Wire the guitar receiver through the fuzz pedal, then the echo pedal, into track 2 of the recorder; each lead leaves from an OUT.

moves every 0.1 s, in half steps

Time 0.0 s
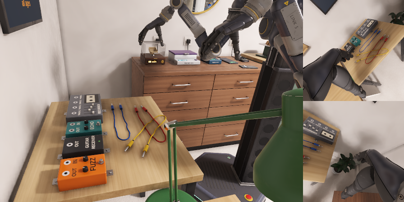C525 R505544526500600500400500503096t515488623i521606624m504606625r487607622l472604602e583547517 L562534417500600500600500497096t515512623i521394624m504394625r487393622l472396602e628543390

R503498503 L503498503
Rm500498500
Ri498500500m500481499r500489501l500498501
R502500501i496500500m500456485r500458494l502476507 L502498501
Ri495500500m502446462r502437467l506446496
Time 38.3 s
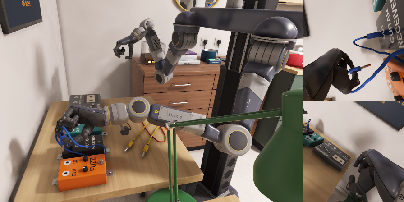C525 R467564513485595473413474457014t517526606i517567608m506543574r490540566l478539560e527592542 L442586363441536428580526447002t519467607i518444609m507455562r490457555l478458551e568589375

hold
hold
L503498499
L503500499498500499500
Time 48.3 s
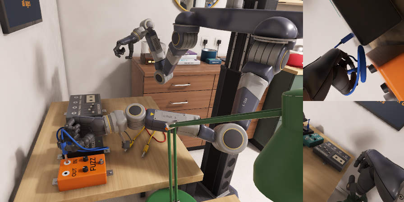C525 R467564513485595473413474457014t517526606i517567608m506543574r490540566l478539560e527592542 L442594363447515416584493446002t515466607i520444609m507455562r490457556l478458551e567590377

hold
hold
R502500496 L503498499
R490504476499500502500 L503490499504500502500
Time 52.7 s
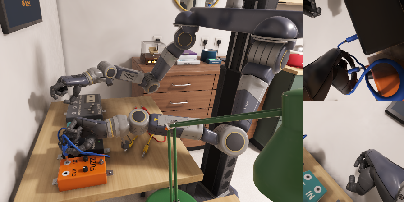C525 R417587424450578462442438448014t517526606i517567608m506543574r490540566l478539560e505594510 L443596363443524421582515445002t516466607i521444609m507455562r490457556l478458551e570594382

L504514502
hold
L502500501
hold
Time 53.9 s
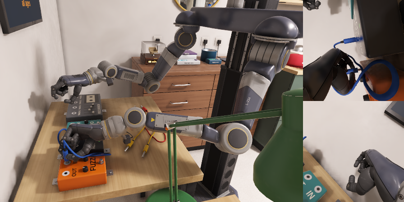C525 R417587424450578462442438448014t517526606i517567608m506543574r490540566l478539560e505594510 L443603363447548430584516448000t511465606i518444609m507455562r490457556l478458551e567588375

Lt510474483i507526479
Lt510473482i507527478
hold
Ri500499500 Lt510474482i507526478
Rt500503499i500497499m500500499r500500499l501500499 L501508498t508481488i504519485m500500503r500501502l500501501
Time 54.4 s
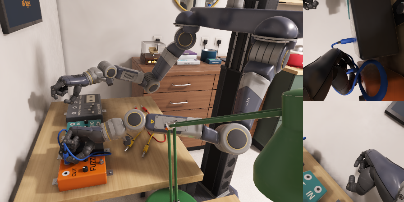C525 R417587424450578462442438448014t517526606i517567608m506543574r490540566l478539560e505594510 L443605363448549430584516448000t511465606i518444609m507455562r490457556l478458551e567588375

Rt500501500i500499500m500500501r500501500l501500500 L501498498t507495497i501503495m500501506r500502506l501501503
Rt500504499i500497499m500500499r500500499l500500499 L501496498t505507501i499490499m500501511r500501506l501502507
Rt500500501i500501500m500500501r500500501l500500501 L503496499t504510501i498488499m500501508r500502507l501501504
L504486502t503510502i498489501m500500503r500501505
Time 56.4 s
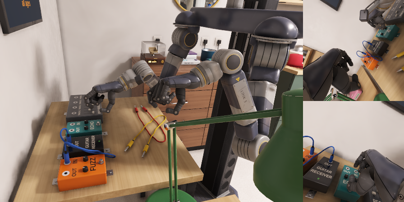C525 R458591412467588466409461487012t517528607i518566607m506543575r490540567l479539560e520602495 L515567375465589469594534492014t517474606i517432608m506457574r490460566l479461559e590598380

R611536483489532469500 L619478463540484497500
R606542486488534467500 L618484462543484496500e546490474
R598548489486536466500 L613488463543482496500e570484467
R575548492489532469500 L603492467540484497500e581486477
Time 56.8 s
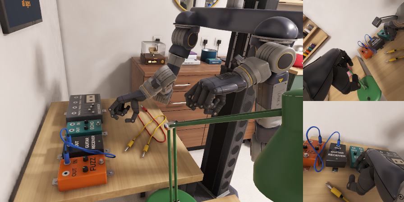C525 R481600409479591463403484516012t517528607i518566607m506543575r490540567l479539560e523602489 L540564368469595494594531514014t517474606i517432608m506457574r490460566l479461559e601597375

R551546497492526473500 L588496476536486498500e572490493
R530542500493518480500 L566498487523490497500e558492502
R515536500496510490500 L545498495512496498500e543494505
R506522502500504496500 L523498501e524498504
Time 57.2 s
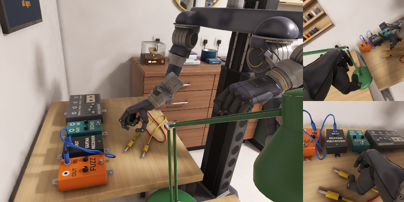C525 R489609408487591461405499531012t517528607i518566607m506543575r490540567l479539560e526602488 L555564365470595509593526526014t517474606i517432608m506457574r490460566l479461559e614596376

L508498501
hold
hold
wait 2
L500500504
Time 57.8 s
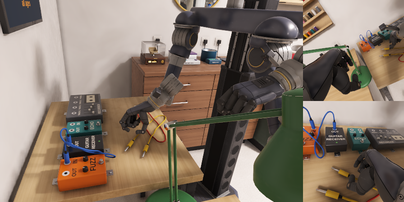C525 R489610408487591462405500531012t517528607i518566607m506543575r490540567l479539560e526603488 L556564365471595510593526526014t517474606i517432608m506457574r490460566l479461559e615595376

hold
L498498504
hold
hold
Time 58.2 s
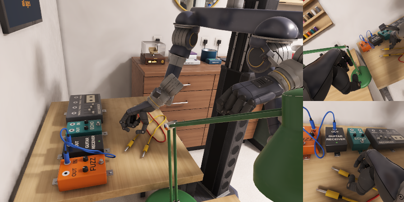C525 R489610408487591462405500531012t517528607i518566607m506543575r490540567l479539560e526603488 L556564365471595510593526526014t517474606i517432608m506457574r490460566l479461559e615595376

hold
R507490503498504499500
R511484505498508499500
R507496503500510500500
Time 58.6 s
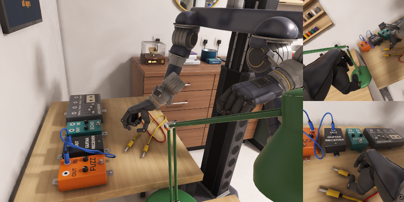C525 R491608408486591461406500535012t517528607i518566607m506543575r490540567l479539560e525602487 L556564365471595510593526526014t517474606i517432608m506457574r490460566l479461559e615595376

R502510501500510500500
R500510500500506500500
hold
hold
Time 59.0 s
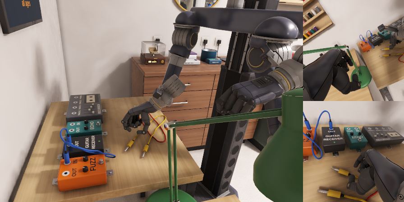C525 R490610408485591462408500538012t517528607i518566607m506543575r490540567l479539560e525602486 L556564365471595510593526526014t517474606i517432608m506457574r490460566l479461559e615595376

R498504495
R495512487
R492522482
R492530482500498500500
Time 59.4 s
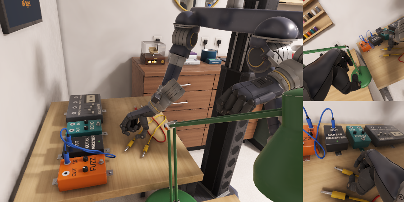C525 R489614405485591462407500538012t517528607i518566607m506543575r490540567l479539560e525601484 L556564365471595510593526526014t517474606i517432608m506457574r490460566l479461559e615595376

R495532487
R498532495
R500526500
R499518502
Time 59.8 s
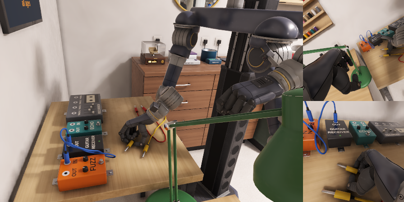C525 R488620403485591462407500537012t517528607i518566607m506543575r490540567l479539560e526602485 L556564365471595510593526526014t517474606i517432608m506457574r490460566l479461559e615595376

R499508502
L501500503
hold
hold
Rt500504500i500496500
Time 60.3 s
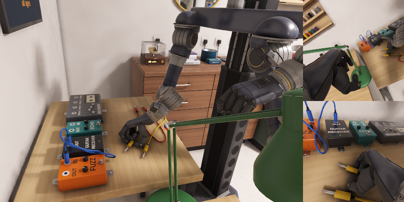C525 R489621403485591462407500537012t518528606i518566607m506543575r490540567l479539560e526602486 L556564365470595510593526526014t517474606i517432608m506457574r490460566l479461559e615595376

Rt500505500
Ri501496500
Ri500496501
Ri500496501
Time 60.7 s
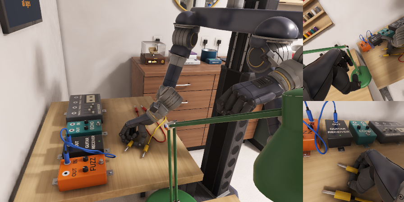C525 R488621403485591462407500537005t518533606i518562607m506543574r490540567l479539560e526602486 L556564365470595510593526526014t517474606i517432608m506457574r490460566l479461559e615595376

Rt499501501i500496501
Rt500502500i501495500
Rt500502499i501497499m500500499r500500499l500500499
Rt500508495i501492495m500500497r500500497l500500497
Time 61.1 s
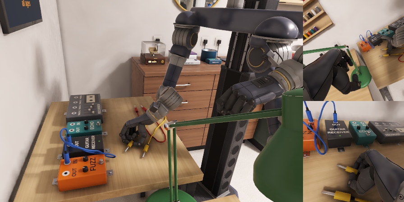C525 R488621403484591462407500537003t518533606i519559608m506543574r490540566l479539560e526602486 L556564365470595510593526526014t517474606i517432608m506457574r490460566l479461559e615595376

Rt501514492i502487492
Rt501515492m500500497r500500497l501500497
Rt502515493i503486493m500500497r500500497
Rm500500497r500500497l501501498
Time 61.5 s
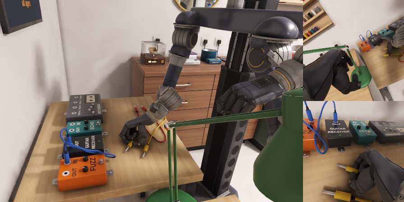C525 R488621403485591462407500537000t518535605i519558606m506543571r490540563l479539556e526602486 L556564365470595510593526526014t517474606i517432608m506457574r490460566l479461559e615595376

Rm500500497r500500497l500501498
Rt501515492i503486492m500500497r500500497l500500498
R501500503m500500497l500500498
R502478501m500500497r500501497l500501498
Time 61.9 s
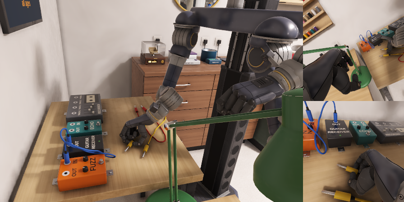C525 R488621403485591462407500537000t518535605i519558607m507543567r490540559l479540554e526602486 L556564365471595510593526526014t517474606i517432608m506457574r490460566l479461559e615595376

R498448499
R491418496t501511494i502489494m500501498l500501498
R483400493501498503500t501507497i501493497m500501498r499501499
R478402486515486511500t501506497i501494497l500501499e450462449
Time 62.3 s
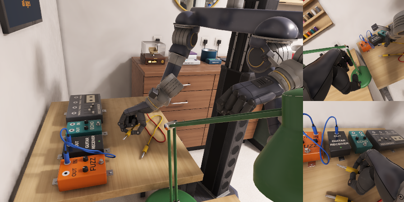C525 R486605402484591462407499537001t518535606i518558607m507544563r490541557l478541551e521598478 L556564365471595510593526526014t517474606i517432608m506457574r490460566l479461559e615595376

R474414480529474519500i501494497m500501499r500501499e445456451
R472432480536468524500r500502499
R475450481538464524500
R476460479538464524500
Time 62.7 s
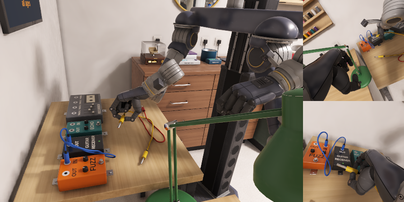C525 R480589397475595482403477511002t518535606i518558607m507545562r490543556l478542551e510589469 L556564365471595510593526526014t517474606i517432608m506457574r490460566l479461559e615595376

R477464477538464524500
R475468477539464525500
R476472475539464525500
R477474473538464524500
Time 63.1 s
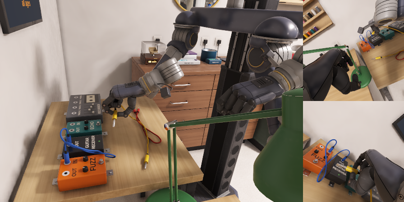C525 R474583393462592500409463480002t518535606i518558607m507545562r490543556l478542551e504583466 L556564365471595510593526526014t517474606i517432608m506457574r490460566l479461559e615595376

R475478472538464524500t500508496i501493496e468472498
R475480472538464524500t500507497i501494497e470472500
R476482470538464524500i501493497e473474502
R476486468538464524500
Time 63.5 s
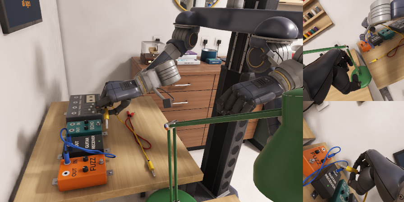C525 R467577386441579514431459441002t518535606i518558608m507545562r490543556l478542551e497576465 L556564365471595510593526526014t517474606i517432608m506457574r490460566l479461559e615595376

R476490468538464524500t501508496i502492496
R476492468538462524500t501510495i502490495
R476494468537462526500t501512494i502489494
R478498469537464526500t501514493i502488492
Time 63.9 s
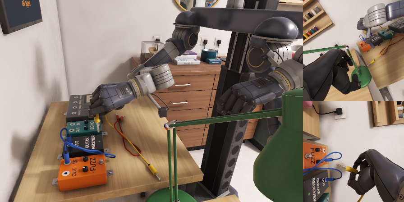C525 R461575378423561516459470414002t519535606i518557608m507545562r490543556l478542551e493571466 L556564365471595510593526526014t517474606i517432608m506457574r490460566l479461559e615595376

R478500469538464524500t501515492i503486492
R477502467538464522500t501515491i503486491
R475506461536466524500e481470499
R464518442525474517500e494466478
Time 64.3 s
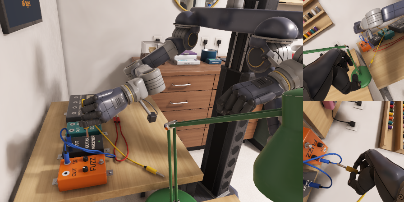C525 R455575369409541509487493401001t518535605i518558607m507545562r490543556l478542551e489566466 L556564365471595510593526526014t517474606i517432608m506457574r490460566l479461559e615595376

R455532427514484508500e514470456
R462548436505492504500e524482454
R473556456
R481550477
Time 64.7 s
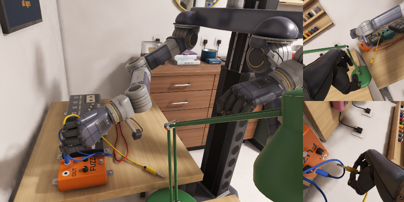C525 R447584356407537505495500400001t518535605i518558607m507545562r490543556l478542551e493561457 L556564365471595510593526526014t517474606i517432608m506457574r490460566l479461559e615595376

R489538491498500499500
R496522500t501513493i503487492
Rt501509496i502491495
Rt500506497i501494497
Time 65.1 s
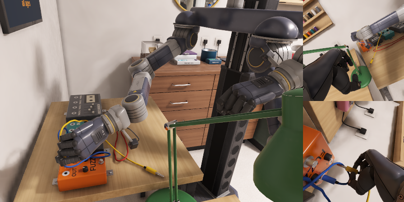C525 R444591354407537505494499400001t518535606i518558607m507545562r490543556l478542551e495562455 L556564365471595510593526526014t517474606i517432608m506457574r490460566l479461559e615595376

hold
hold
R501496503
R501482503
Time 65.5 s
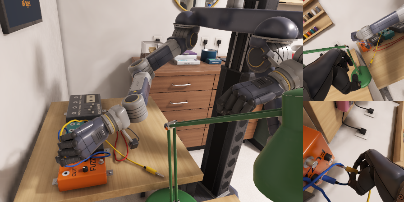C525 R445590354407537505495499400002t518535606i518558607m507545562r490543556l478542551e495562455 L556564365471595510593526526014t517474606i517432608m506457574r490460566l479461559e615595376

R501464503
R501452503
R501446503
R500454500500498500500
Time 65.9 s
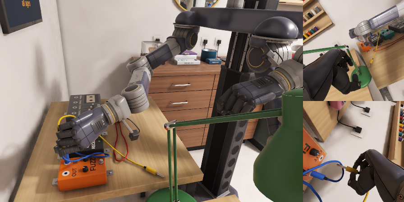C525 R445583354407537505495499400002t518535605i518558607m507545562r490543556l478542551e493560455 L556564365471595510593526526014t517474606i517432608m506457574r490460566l479461559e615595376

R503464497500496500500
R509478489500490500500
R515492480500486500500
R518506477500482500500
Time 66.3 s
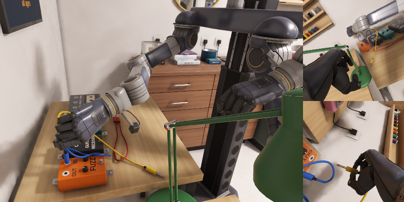C525 R446577351407537500500499400002t518535605i518558607m507545562r490543556l478542551e492558455 L556564365471595510593526526014t517474606i517432608m506457574r490460566l479461559e615595376

R523520475500480500500
R522538479500482500500
R518548482500484500500
R514548488500488500500
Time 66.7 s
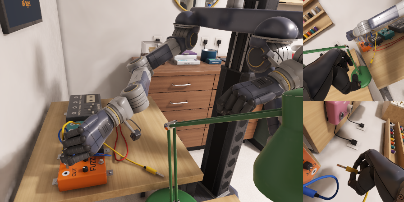C525 R451584344408537486515500401002t518535605i518558607m507545562r490543556l478542551e494561455 L556564365471595510593526526014t517474606i517432608m506457574r490460566l479461559e615595376

R508542497
R500532504498500499500
R494520510498504499500
R488508519500512500500e502498496
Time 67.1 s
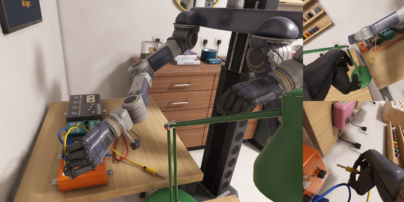C525 R451592344408537485516499401002t518535605i518558607m507545562r490543556l478542551e496564455 L556564365471595510593526526014t517474606i517432608m506457574r490460566l479461559e615595376

R483502525500516500500t500507497i501492496
R480498526500518500500t501508497
R481498529500518500500
R485496526500516500500
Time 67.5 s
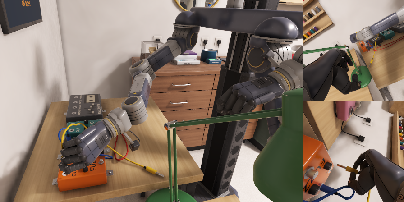C525 R447592350407537497503499400002t518535606i518558608m507545562r490543556l478542551e496564455 L556564365471595510593526526014t517474606i517432608m506457574r490460566l479461559e615595376

R486496524500514500500
R490494518500510500500
R495496513500506500500
hold
